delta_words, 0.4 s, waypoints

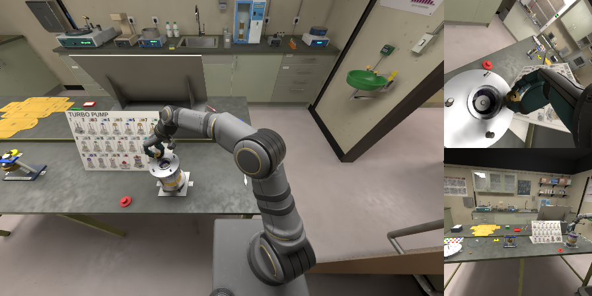R -268 488 374, -4 100 -1, -100 -4 -4, 20, tips 12 23 104, 20 56 105, 5 55 105. Base. Head 0 50. Camera 687, 0 77 64, 100 0 0

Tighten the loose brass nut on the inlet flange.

R down 1 near 1 cw 53 close 16t502514496i499495499m500495498 B500500500
